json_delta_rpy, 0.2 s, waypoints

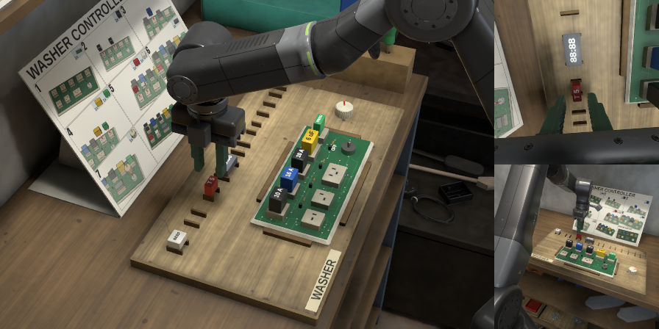R 620 259 92, 0 -1 -100, -90 -43 0, 30. Base. Camera -119 851 918, 56 -51 -66, -67 -74 0

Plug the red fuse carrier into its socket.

{"arm": {"position": {"x": 0.0, "y": 0.0, "z": -10.0}, "rotation": {"roll": 0.3, "pitch": -0.1, "yaw": 0.4}}, "base": {"forward": 0.4, "left": -0.7, "turn_left": 0.0}}
